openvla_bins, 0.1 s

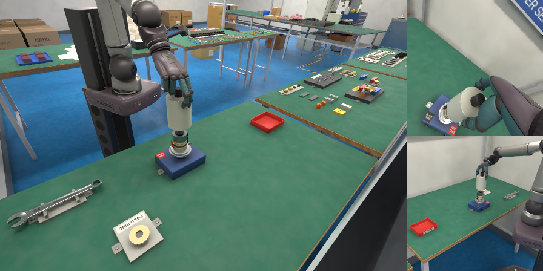R -78 -112 632, -4 82 58, 65 46 -61, 67, tips 16 6 125, 25 88 126, 7 87 125, -10 43 56, -22 42 51. Base. Camera 542, 4 -81 -58

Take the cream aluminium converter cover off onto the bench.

122 131 123 128 128 128 137 128 128 128 128 128 128 128 128 128 128 128 128 128 128 128 128 128 128
